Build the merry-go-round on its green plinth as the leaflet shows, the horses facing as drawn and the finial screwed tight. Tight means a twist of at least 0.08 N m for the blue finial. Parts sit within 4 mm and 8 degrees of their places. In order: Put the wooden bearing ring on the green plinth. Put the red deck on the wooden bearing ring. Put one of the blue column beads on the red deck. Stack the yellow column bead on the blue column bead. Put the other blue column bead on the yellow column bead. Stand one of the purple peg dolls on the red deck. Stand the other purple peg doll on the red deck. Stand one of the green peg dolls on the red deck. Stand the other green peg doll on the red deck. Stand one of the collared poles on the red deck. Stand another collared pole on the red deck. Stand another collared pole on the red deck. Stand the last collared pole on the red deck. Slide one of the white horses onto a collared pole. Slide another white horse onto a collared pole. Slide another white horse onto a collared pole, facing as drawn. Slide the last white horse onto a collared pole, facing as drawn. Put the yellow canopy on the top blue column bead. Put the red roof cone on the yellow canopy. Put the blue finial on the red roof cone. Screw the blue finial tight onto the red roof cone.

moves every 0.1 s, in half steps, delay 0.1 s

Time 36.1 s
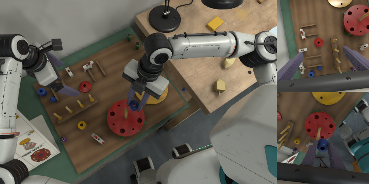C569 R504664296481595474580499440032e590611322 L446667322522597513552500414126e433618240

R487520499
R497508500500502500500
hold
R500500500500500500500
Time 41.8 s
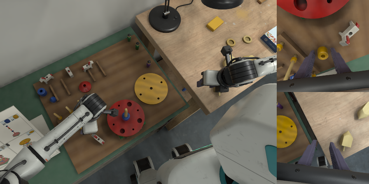C569 R581682325501597526600500496042e654610321 L452712287468595494520500402050e430629233

hold
hold
hold
L501498501500498500500
L508482500500488500490
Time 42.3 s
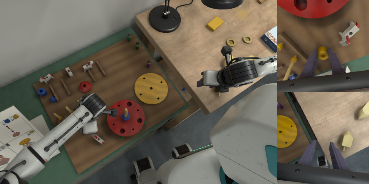C569 R581682325501597526600500496042e654610321 L452712287468595494520500402033e430629233

L518462501500474500500
L537442503500450500500
L554428506500428500500
L564422507497418500500e523466559
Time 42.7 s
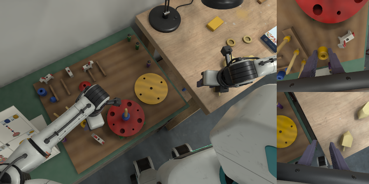C569 R581682325501597526600500496042e653610321 L458702288471595486547501412033e431626238

L566420507497414500500e524462552
L566420507500414500500e521466538
L568420508500414500500e518470530
L568420511499414499500e517468523
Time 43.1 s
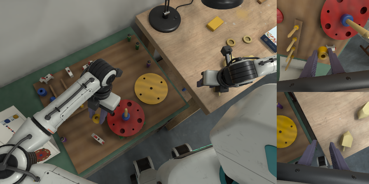C569 R581682325501597526600500496042e653610321 L473684289486595471591501458033e436619249

L568422511499414499500e516462513
L568422514500414500500
L568424514500414500500
L566442516500414500500
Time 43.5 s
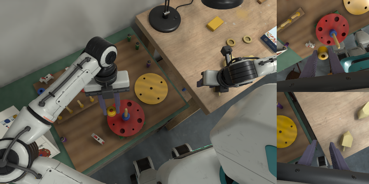C569 R581682325501597526600500496042e653610321 L488666292507595469597500522033e440611252

L561466516499420499500
L540506511500448497500e497496492
L516538504501478499500e494504492
L503534500e494510497
